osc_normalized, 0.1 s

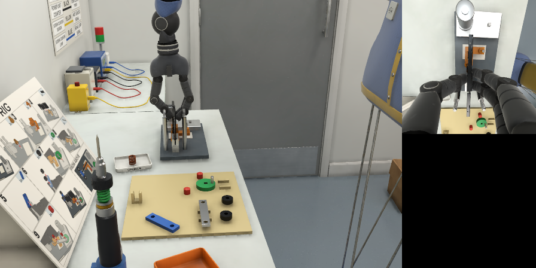R 703 -181 114, -5 -1 -100, -100 -5 5, 5, tips 0 -14 176, 15 14 178, -15 15 177. Camera 622 989 520, 0 -93 -38, -100 0 -1

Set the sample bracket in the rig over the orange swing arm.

[-0.008, 0.001, 0.000, 0.000, 0.000, 0.000, 1.00, 0.000, 0.000, 0.000, 0.000, 0.000, 0.000, 0.000, 0.000, 0.000]
